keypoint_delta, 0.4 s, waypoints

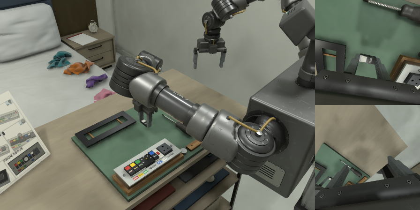R 231 596 1134, 0 100 0, 99 0 12, 110. L -52 766 941, -1 100 1, 66 1 -75, 43. Base. Camera 848, 0 59 81, 100 0 0

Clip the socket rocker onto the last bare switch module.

R499500500 L539470391496499506508501490 B500500500
